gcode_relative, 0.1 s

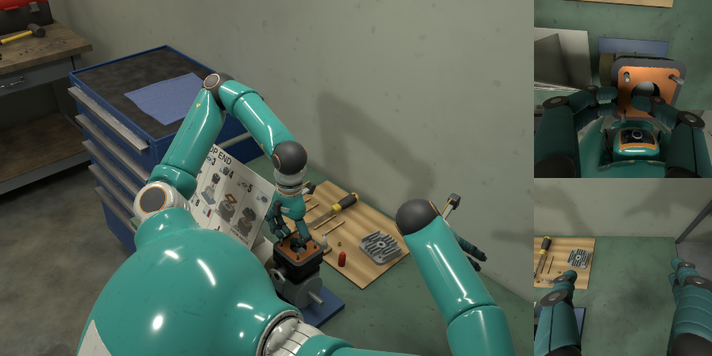R 462 -253 306, 70 6 -72, 8 -100 0, 126, tips 0 -75 146, 12 74 147, -12 74 147. L 302 43 200, 0 -2 -100, 1 -100 2, 17, tips 0 19 130, 12 -15 131, -12 -15 131. Base. Camera -290 -567 1017, 52 61 -60, 76 -65 0

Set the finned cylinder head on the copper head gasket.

T2 G91 G1 X0.0 Y0.0 Z0.0 A0.0 B0.0 C0.0 S30.0
